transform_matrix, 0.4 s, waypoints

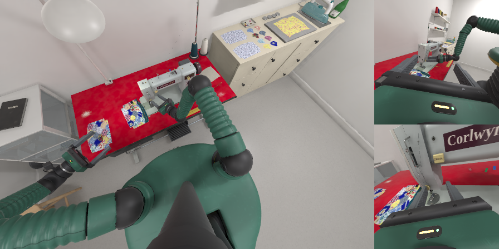R 631 16 80, 87 44 -24, 45 -89 0, 56. L 375 335 250, 50 -87 -7, -87 -49 -9, 110. Camera 81 -18 858, 34 -13 -93, -36 -93 0
right matrix: 0.213 0.452 0.866 0.631 0.112 -0.892 0.438 0.016 0.971 0.004 -0.240 0.080; gripper: 0.056
left matrix: -0.044 -0.867 0.496 0.375 -0.104 -0.490 -0.865 0.335 0.994 -0.090 -0.068 0.250; gripper: 0.110

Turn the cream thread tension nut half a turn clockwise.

right matrix: 0.221 0.443 0.869 0.635 0.118 -0.896 0.427 0.014 0.968 0.008 -0.251 0.066
left matrix: -0.043 -0.867 0.496 0.377 -0.105 -0.490 -0.865 0.335 0.994 -0.089 -0.070 0.249
